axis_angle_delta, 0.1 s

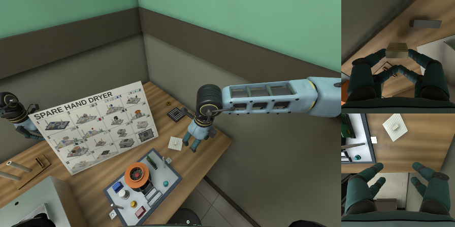R 383 -98 983, 0 0 -100, 70 -71 0, 58, tips 18 -38 130, 19 37 131, -19 37 131, -19 -37 131. L 447 589 903, 0 0 -100, 15 -99 0, 36, tips 19 24 130, 19 -28 131, -19 -4 124, -19 5 125. Base. Camera 131 3 1459, 63 0 -78, 1 -100 0

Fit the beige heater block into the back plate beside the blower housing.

right position: 0.0 0.0 0.0; rotation: -0.12 -0.99 0.06 0.1; gripper: 5.9; thumb: 0.0 0.0 0.0; index: 0.0 0.1 0.0; middle: 0.0 0.1 0.0; ring: 0.0 -0.1 0.0
left position: -0.4 -1.1 7.6; rotation: -0.06 0.05 1.00 1.0; gripper: 2.1; thumb: 0.0 -4.2 -2.5; index: 0.0 5.9 -4.9; middle: 0.0 3.4 -3.3; ring: 0.0 -3.5 -3.4
base: 0.0 0.0 0.0
